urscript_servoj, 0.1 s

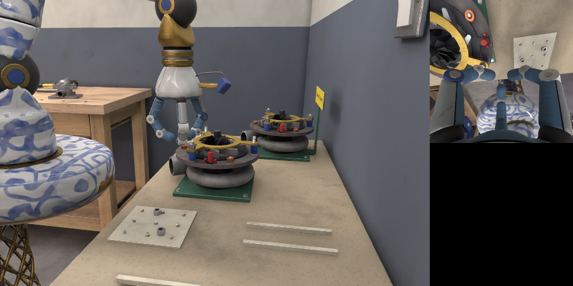R joints -56 14 -56 127 17 47 116, 399 33 134, 0 1 -100, -60 -80 -1, 24, tips 0 -20 133, 17 10 132, -17 10 132. Torso joints 522. Base. Camera 580 -574 317, -17 94 -28, 98 18 1
servoj([-0.9769, 0.2514, -0.9752, 2.2090, 0.2980, 0.8116, 2.0229])
rq_move(212)
set_thumb([0.000, -0.020, 0.133])
set_index([0.017, 0.010, 0.132])
set_middle([-0.017, 0.010, 0.132])
set_torso([0.522])
set_base([0.000, 0.000, 0.0000])

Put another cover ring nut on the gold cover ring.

servoj([-0.7783, 0.2712, -0.8833, 2.3094, 0.3412, 0.6899, 1.5897])
set_index([0.018, 0.010, 0.132])
set_base([0.000, 0.000, 0.0002])
